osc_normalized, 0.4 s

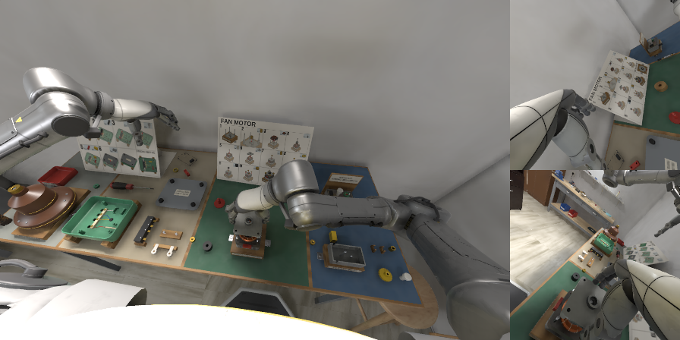R 359 59 180, 1 1 -100, 0 100 1, 81, tips 11 4 134, 26 101 136, 7 101 135, -11 47 60. L 541 385 338, 26 8 -96, -71 69 -14, 104, tips 9 10 133, 25 -112 135, 7 -113 135, -11 -113 131. Base. Head 7 49. Camera 132 12 682, 65 8 -75, 13 -99 0

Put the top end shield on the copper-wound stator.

[-0.001, -0.002, -0.094, 0.000, 0.000, 0.000, -0.27, 0.000, 0.000, -0.006, 0.000, 0.000, 0.000, 0.000, 0.000, 0.000, 0.000, 0.000, 0.000, 0.000, 0.000, 0.000, 0.000, 0.000, 0.000, -1.00, 0.000, 0.000, 0.000, 0.000, 0.000, 0.000, 0.000, 0.000, 0.000, 0.000, 0.000, 0.000, 0.000, 0.000, 0.000, 0.000, 0.000]
